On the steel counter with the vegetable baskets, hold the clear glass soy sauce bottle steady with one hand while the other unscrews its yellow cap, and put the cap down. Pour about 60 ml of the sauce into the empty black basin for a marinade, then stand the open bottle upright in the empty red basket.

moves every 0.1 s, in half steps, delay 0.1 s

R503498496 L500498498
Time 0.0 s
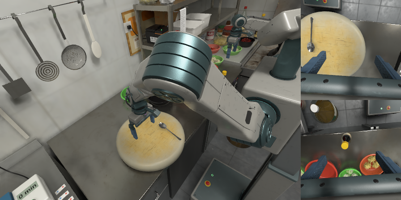C540 R630634515500600500434500425110e716603502 L476648371500600500434500425110e508535308

hold
L494494497502502502500
L485488495506506503500
L470480495507510505500
L457472493510514510500
L441464490514518513500
L429456486515522517500
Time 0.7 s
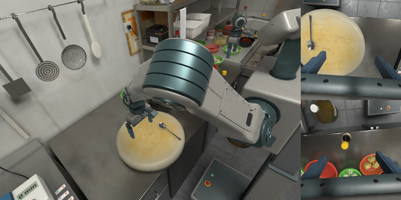C540 R630634515500600500434500425110e716604502 L472645370497600503431500428110e508537304

L417448478517526519500
L407442472518528523500
L398438465520530528500
L392438455519530532500
L385438446517530533500
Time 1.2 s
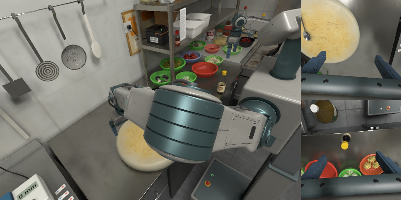C540 R630634515500600500434500425110e715604502 L458637367487598515421499439110e507547286

R502498498 L383442436516530535500
L382448429514530537500
L383460423512528537500
L386472420508526536500
L390486421506524536500
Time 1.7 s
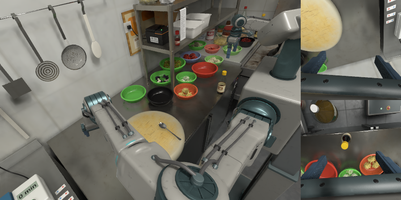C540 R630634515500600500434500425110e716604502 L432624354469589532410484458110e506571266

L395498423503522533500
L402512431501522531500
L409526438499520528500e472654497
L417538450498520524500e470656509
L425548463498518522500e467646529
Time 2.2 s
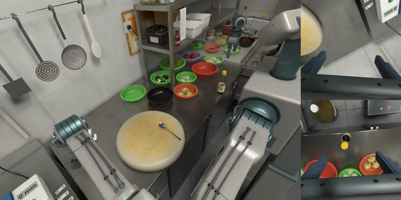C540 R629634515500600500434500425110e716603502 L413624341457581541410467471110e501600259

Re500500500 L433554477497518518500e467630537
L443556488495516515500
L452554498494516511500
L460552507494516509500
L467548515495514507500
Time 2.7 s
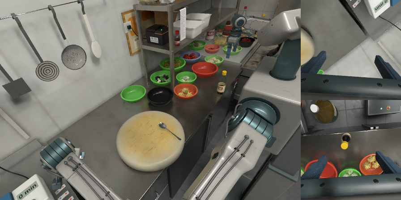C540 R629634514500600500434500425110e716603502 L397635335452575545413454485110e495626265

L473542518497512508500
L481534517497510506500
L487524514497508504500
L492514509
hold
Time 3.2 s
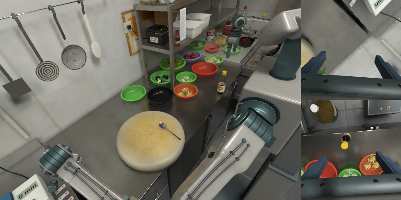C540 R629634515500600500434500425110e716603502 L391643337453575547413450493110e491639274

hold
hold
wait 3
L504496499
L506494499
hold
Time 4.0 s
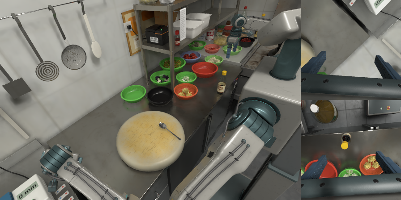C540 R629634515500600500434500425110e716603502 L391645338454575548414450495110e490640276

hold
hold
L502498498
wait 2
R502502500496504501500
R501510506486514502500
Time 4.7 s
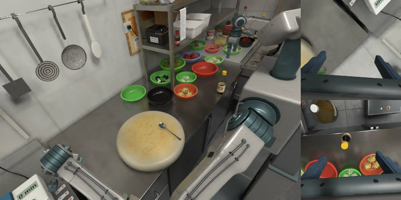C540 R629634515500600500434500425110e716603501 L391645338454575548414450495110e491640275

R498522512473528504500e490532510
R496534522457542505500e483556517
R493548527442556504500e481580519
R496560536429568502500
R500572538417578496500
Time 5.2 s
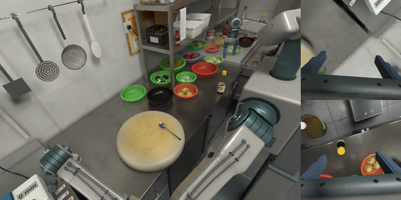C540 R628640518495597475418482446110e714610503 L391645338454575548414450495110e491640275

R503580541410582493500
R509588540405582488500
R517594541405580484500
R524596539408574482500
R527592533416564482500
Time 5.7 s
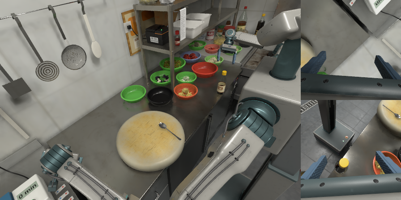C540 R629657527472566430404475514110e711629504 L391645338454575548414450495110e491640275

R528582527428554484500
R527566519441540488500
R520546512459528491500
R513526504
hold
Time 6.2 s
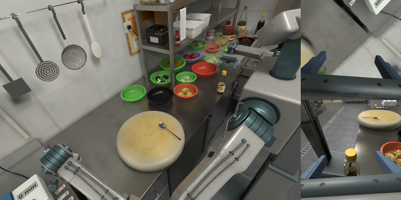C540 R633671532452535420414498550110e709645501 L391644338454575548414450495110e491640275

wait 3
R502498498500500500500
hold
R500504498
R499522494
R496548489
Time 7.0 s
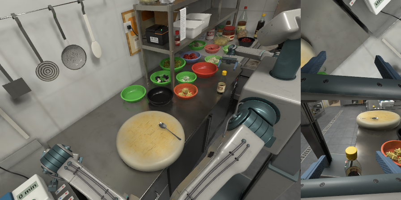C540 R634673532451534420414500552110e709646500 L391645338454575548414450495110e491640275

R491582482
R488606478
R484624473
R481626468
R476612460
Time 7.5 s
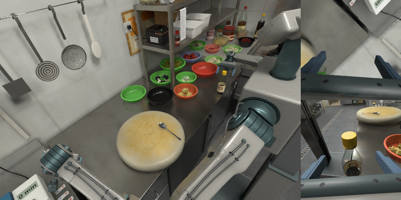C540 R632686529451534419414500552110e706658496 L391645338454575548414450495110e491640275

R475588453
R475562453
R480540462
R488522476
hold
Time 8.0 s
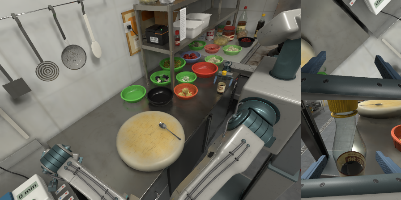C540 R627705521451534419414500552110e702670490 L391645338454575548414450495110e491640275

hold
R502500498
hold
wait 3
R504496499
hold
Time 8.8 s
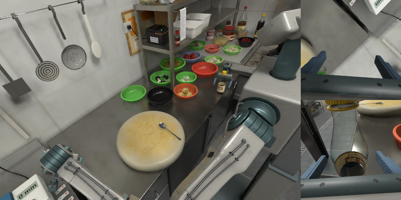C540 R626708519451534420414500552110e702671490 L391645338454575548414450495110e491640275

hold
hold
R502498498500500500460
R502498498500500500460
R500498498500500500460
hold
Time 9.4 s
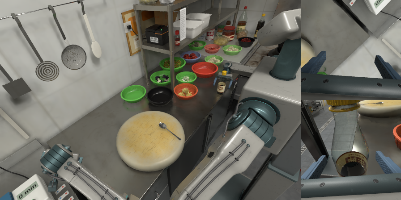C540 R626707519451534420414500552110e702671490 L391645338454575548414450495110e491640275

R500498500500500500460
R502498500500500500460
R502498500500500500490
R502498498500500500490
R502498498500500500490
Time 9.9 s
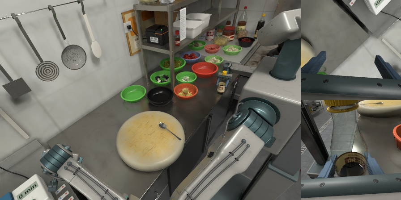C540 R626707519451534420414500552059e702671490 L391645338454575548414450495110e491640275

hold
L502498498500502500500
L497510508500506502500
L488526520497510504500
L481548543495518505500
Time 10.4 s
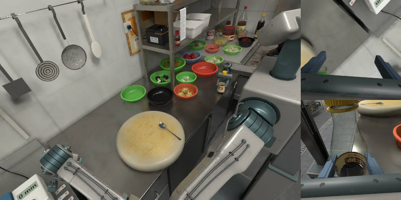C540 R626707519451534420414500552059e702671490 L391645339454575548414450496110e490640275

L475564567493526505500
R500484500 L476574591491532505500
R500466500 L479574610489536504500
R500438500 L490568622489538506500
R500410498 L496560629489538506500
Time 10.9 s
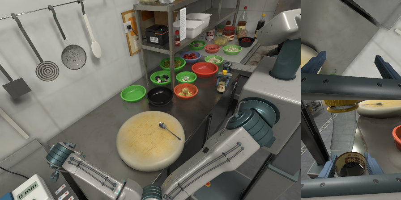C540 R626705519451534419414500552060e703670490 L386659354462576552416447516110e485653293

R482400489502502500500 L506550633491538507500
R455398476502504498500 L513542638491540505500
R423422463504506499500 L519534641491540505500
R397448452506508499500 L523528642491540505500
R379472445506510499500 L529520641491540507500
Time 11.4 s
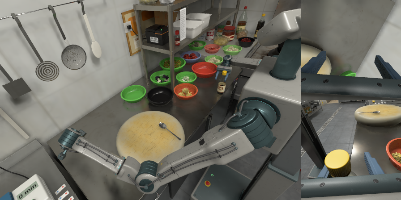C540 R620689517451536421415500553060e708658494 L387668379473578556425446539110e480660320

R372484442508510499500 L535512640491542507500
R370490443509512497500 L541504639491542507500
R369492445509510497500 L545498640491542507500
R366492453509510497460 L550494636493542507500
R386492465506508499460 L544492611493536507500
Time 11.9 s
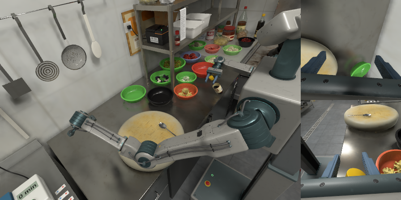C540 R593685505446541427419499559049e696674492 L394672410487582556444447564110e479659344

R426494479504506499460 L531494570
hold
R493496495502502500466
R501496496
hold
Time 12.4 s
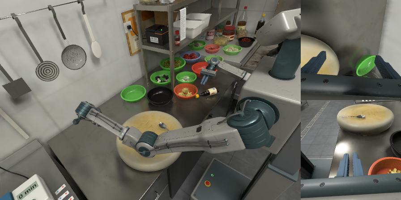C540 R580685502444544429421498561008e682685489 L399671422492583555454448572110e480657355

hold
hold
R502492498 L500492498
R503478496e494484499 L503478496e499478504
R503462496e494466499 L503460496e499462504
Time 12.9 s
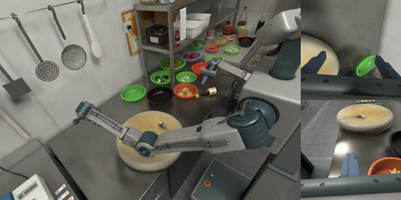C540 R580684502444544429421498561000e682685489 L398671422492583556454448572110e480657356

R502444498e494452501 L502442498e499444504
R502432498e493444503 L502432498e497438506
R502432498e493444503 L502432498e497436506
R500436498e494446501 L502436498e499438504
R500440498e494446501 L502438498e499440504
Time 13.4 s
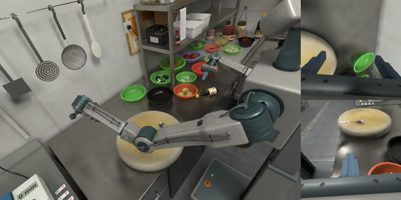C540 R580673502444544429421497561000e682676489 L399660422492583556454448572110e480647356

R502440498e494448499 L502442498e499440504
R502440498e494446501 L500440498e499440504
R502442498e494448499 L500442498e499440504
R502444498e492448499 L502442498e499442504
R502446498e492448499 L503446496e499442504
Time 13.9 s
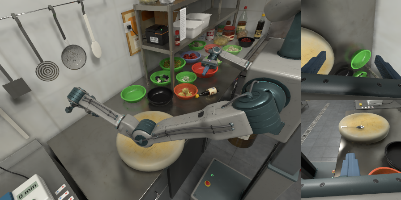C540 R580662502444544429421497561000e682664490 L399648422492583556454448571110e480636356

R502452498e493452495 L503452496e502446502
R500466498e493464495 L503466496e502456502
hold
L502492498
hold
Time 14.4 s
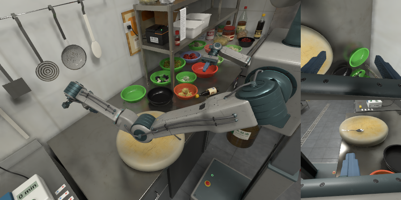C540 R580655502444543429421497561000e682655489 L399641422492583556454448572110e480627355

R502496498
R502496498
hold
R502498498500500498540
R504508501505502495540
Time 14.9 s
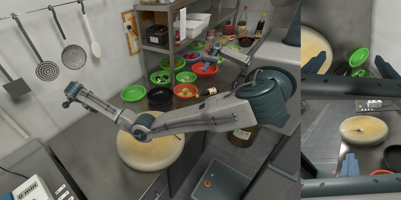C540 R580655502444544429421498561000e682655489 L399641422492583556454448572110e480627355

R507520505508506489540
R512536512514510480540
R515550517519514473540
R519560519524518467540
R521566522526520464540
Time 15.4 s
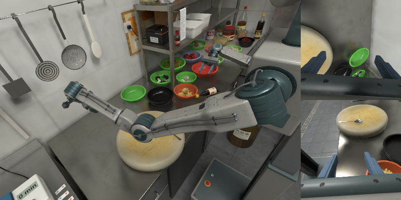C540 R582660504446553435424501565059e683655488 L399641422492583556454448572110e480627355

R522568524527520462530
R522568524527520462500
R522568524527520462500
R522568524527520462500
R524568524527520462500
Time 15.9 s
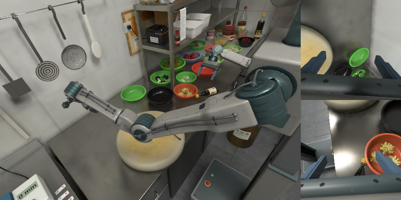C540 R586675509456578455435507576110e684657486 L399641422492583556454448572110e480627355

R524568524527520462500
R526566525527520462500
R526566525527520462500
R526566525527520462500
R526566525527520460500
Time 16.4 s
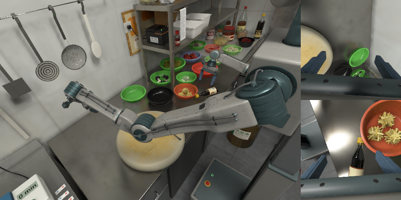C540 R591689514474593476449508585110e678663480 L399641422492583556454448572110e480627355

R528564525527520460500
R528562525527518462500
R527558523524518464500
R525554520524518466500
R521544518519514471500
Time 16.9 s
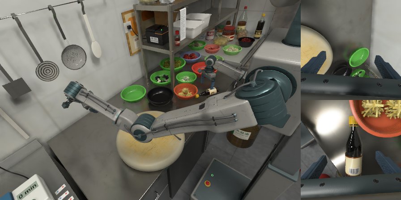C540 R596703519497600495462504592110e668672471 L399641422492583556454448572110e480627355

R516532513516512476500
R511520508
hold
hold
L502496498
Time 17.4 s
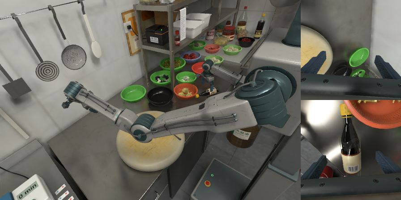C540 R598708522510599503468501595110e662676465 L399641422492583556454448571110e480627355

hold
hold
R506508501503500494500
R510520502504500489500
R516536503507500481500
R520548503508500475500
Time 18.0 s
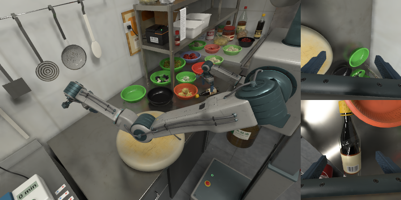C540 R599710522512599504468500595110e661676464 L398641422492583556454448571110e480627355

R522558504509500471500
R522562504509502473500
R520558503508500479500
R518550503506500487500
R514540502503500492500
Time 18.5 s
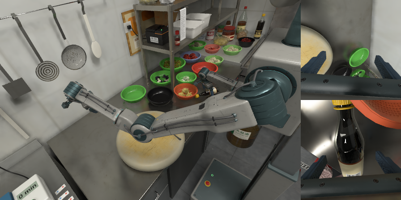C540 R603722523530595509469501595110e654679458 L398641422492583556454448571110e480627355

R512532502
R508520501
hold
hold
R502500498500500500460
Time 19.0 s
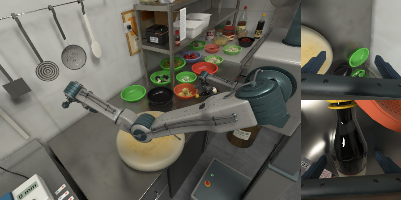C540 R604728523532594510469500595110e653680456 L398641422492583556454448571110e480627355

R502498498500500500460
R502498498500500500460
hold
R502498500500500500460
R502498500500500500460
R500498500500500500460
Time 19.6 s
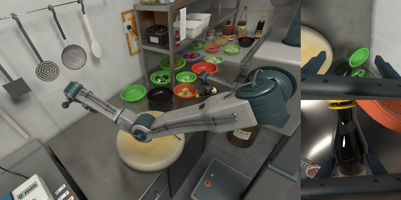C540 R604728523533594510469500595070e653680456 L398641422492583556454448571110e480627355

R500498500500500500460
R502498498500500500460
R502498498500500500490
R502498498500500500490
R502498498500500500490
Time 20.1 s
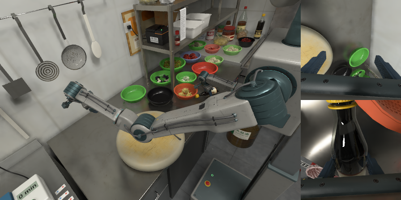C540 R604728523533594510469500595059e653680456 L398641422492583556454448571110e480627355

hold
hold
hold
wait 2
R512492490
R521486481500500502500
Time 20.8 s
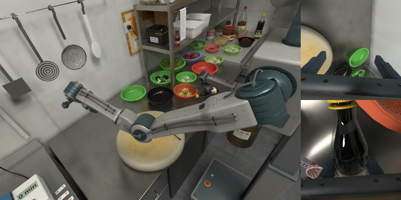C540 R604728523533594510469500595059e653680456 L398641422492583556454448571110e480627355

R529474472499500504500
R530458468499500508500
R516434466495500515500
R500410465492500525500
R479398470488500534500
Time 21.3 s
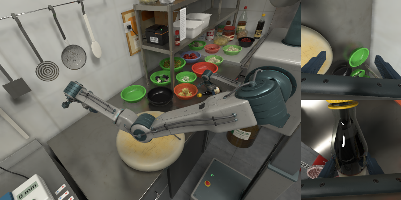C540 R608724519530595510469500595059e661680455 L398641422492583556454448572110e480627355

R460396473487500540500
R447400477484500544500
R439402478484500546500
R427408477484498548500
R411416477484498546500
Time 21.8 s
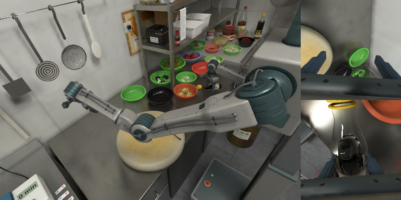C540 R601704513503600501469500595059e671674464 L398641422492583556454448572110e480627355

R391434475485496542500
R372452474484494536500 L504498499
R360466474486492532500 L512498510498506502500
R354474473487492530500 L526498525495514503500
R354476473487492528500 L547494544491524505500
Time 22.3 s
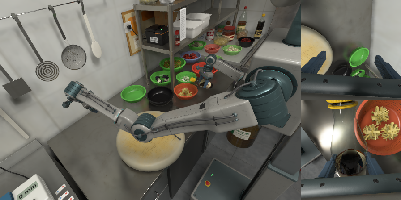C540 R579692509475596490466502594059e662675467 L399641422492583555454448572110e480627356

R356478474487492528500 L563492561488532508500
R358478474487492526500 L576490576484538510500
R360480476489492527500 L583490583484540510500
R358478476489492527500 L587490586482542509500
R358478474489492527500 L587492586482544509500
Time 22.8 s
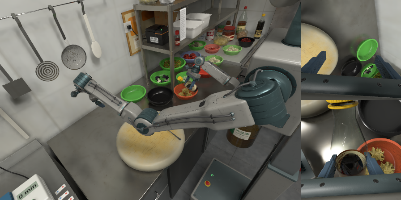C540 R553689504460589480461503592059e637677462 L409641433498586550470452582110e484627366

R358478474487492526500 L587492586482544509500
R360478474487492528500 L587490586484544510460
R360478474487492528500 L589490586484544509460
R360478474489492529500 L589490586482544509460
R360476474489492527500 L589490586482544509500
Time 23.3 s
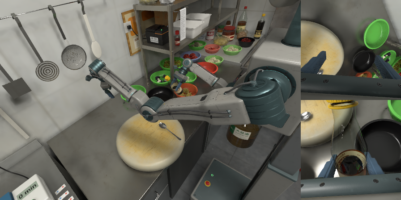C540 R521686499445577469454503589059e616673459 L427640452507592538503462593110e491625383

R360476474487492526500 L587490586482544509460
R360476474487492526500 L585490583484544509470
R362476475487494526500 L585490583484544509500
R362476477489494527500 L585490583484544511500
R364476477489494527500 L583488583482544511500
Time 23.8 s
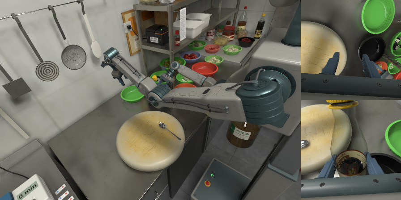C540 R493682494434563459449502586059e598664459 L444639469510597524533474591048e501619399

R370478478489494527500 L580490578484542509500
R380478478490494525500 L575490573484538509500
R401482483491496519500 L563492559489532506500
R425484485493496515500 L549492545491524507500
R457488493 L530492525
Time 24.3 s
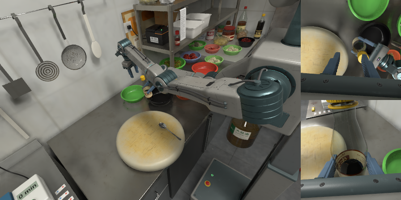C540 R466679490427547451444499583059e582648464 L458637486508599510559487580048e510608412

R481490495 L518494511498508502500
hold
hold
hold
hold
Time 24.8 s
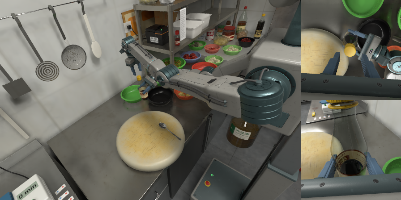C540 R460678489425544450444498583059e577641466 L462637489508599507564490576048e512604415

hold
L503496494
R505492497 L503496492
hold
hold
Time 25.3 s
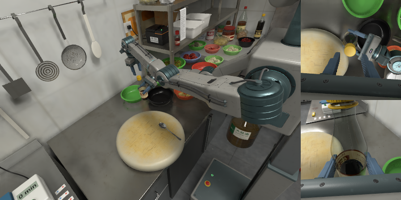C540 R460678489425544450444498583059e577641466 L462637489508599507564490576048e512604415

hold
R505494497 L505506497
L505516497
L504530499
L504540499
